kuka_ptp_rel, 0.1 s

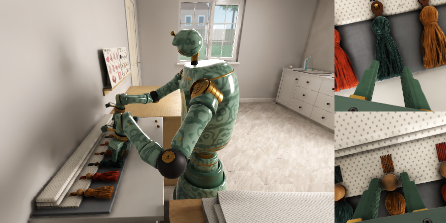R joints 60 24 -55 90 73 -110 -95, 592 -141 827, 34 0 -94, -1 -100 0, 32. L joints 52 50 -51 119 86 -102 -119, 489 217 851, 30 -15 -94, -44 -90 0, 34. Torso joints 271. Base. Camera 272 896 1350, -3 -93 -37, -100 4 -1

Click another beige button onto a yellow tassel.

R: PTP_REL {A1 0.39, A2 -0.02, A3 0.10, A4 0.11, A5 0.58, A6 -0.60, A7 0.31}
L: PTP_REL {A1 0.22, A2 -1.77, A3 -1.46, A4 1.61, A5 -0.65, A6 -0.98, A7 1.18}
